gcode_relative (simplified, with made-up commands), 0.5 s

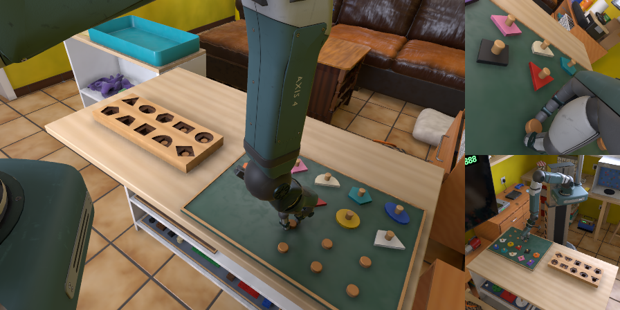R 237 -447 24, 0 0 -100, 34 -94 0, 9, tips 15 30 125, 15 64 125, 6 44 72. Base. Camera -133 -208 559, 74 -18 -64, -20 -98 5

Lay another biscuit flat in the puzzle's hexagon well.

G91 G1 X43.1 Y25.8 Z39.4 A-0.1 B0.0 C5.9 S0.0
M100 (middle) 0.0 -0.8 -1.0
